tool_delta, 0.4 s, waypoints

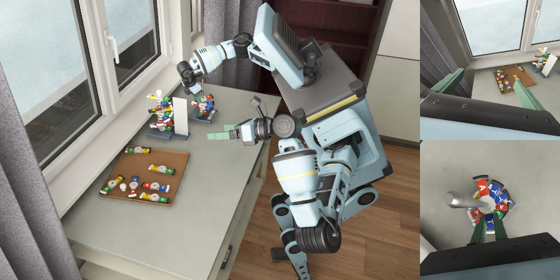R -61 1021 1677, 28 94 21, 59 0 -81, 17. L 33 666 910, -88 33 34, 45 34 83, 110. Base. Camera 1140, 0 61 79, 100 0 0

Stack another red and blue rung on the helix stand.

R497500507500500500483 L500500500 B500500500
